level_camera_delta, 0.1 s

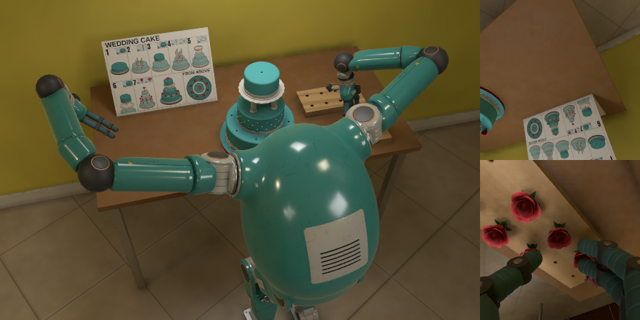R 420 1288 1338, 26 96 -12, 42 0 91, 35, tips 0 -27 146, 12 25 147, -12 25 147. L -485 1078 1072, 13 94 32, -93 0 37, 126, tips 0 102 126, 12 -101 129, -12 -102 128. Base. Camera 2104, 0 76 65, 100 0 0

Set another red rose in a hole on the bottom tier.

R506503498500499500499t500500500i500499500m500500500 L500501500500500500500t500500499i500499500m500500500 B500500500
